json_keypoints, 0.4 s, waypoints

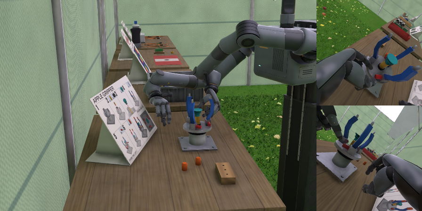R 639 -85 932, 9 49 -86, 15 85 50, 16, tips 16 24 123, 26 69 125, 6 44 75, -13 40 66. L 492 -16 970, 84 14 -52, 35 -88 32, 13, tips 16 -26 124, 25 -68 125, 6 -43 75, -13 -41 66. Base. Camera 1336 1392 1510, -39 -87 -29, -91 42 -2
{"right": {"points": [627.9, -144.2, 1035.2, 636.5, -100.2, 922.5, 641.9, -69.5, 940.7], "thumb": [16.2, 23.8, 123.1], "index": [25.5, 69.0, 125.0], "middle": [5.6, 43.8, 74.5], "ring": [-13.1, 40.4, 66.3]}, "left": {"points": [391.1, -33.2, 1033.3, 497.6, -30.3, 975.6, 486.1, -1.6, 965.1], "thumb": [16.4, -26.4, 123.6], "index": [25.4, -67.7, 125.1], "middle": [5.6, -43.5, 74.6], "ring": [-13.1, -40.6, 66.5]}, "base": [0.0, 0.0, 0.000]}

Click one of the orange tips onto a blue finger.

{"right": {"points": [628.2, -144.2, 1035.0, 636.8, -100.0, 922.4, 642.2, -69.6, 940.3], "thumb": [16.3, 23.7, 123.1], "index": [25.8, 68.9, 124.7], "middle": [5.6, 43.8, 74.6], "ring": [-13.3, 40.4, 66.1]}, "left": {"points": [385.8, -34.3, 1037.2, 491.8, -30.3, 979.2, 480.9, -3.2, 969.3], "thumb": [16.4, -27.4, 123.6], "index": [24.6, -66.1, 125.1], "middle": [5.6, -43.7, 74.3], "ring": [-13.2, -40.6, 66.7]}}
